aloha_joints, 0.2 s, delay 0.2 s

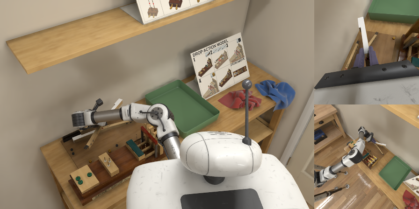R joints -9 110 -115 76 -112 93 115, 837 317 1021, 66 -43 -62, -53 -85 2, 15. Torso joints 668. Base. Camera -241 192 2093, 73 -9 -68, -11 -99 1
[-0.149, 1.915, -2.010, 1.334, -1.954, 1.623, 2.001, 0.13, 0.668, 0.000, 0.000, 0.000]

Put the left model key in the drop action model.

[0.004, 1.928, -1.835, 1.527, -2.083, 1.514, 1.812, 0.00, 0.668, 0.000, 0.000, 0.000]
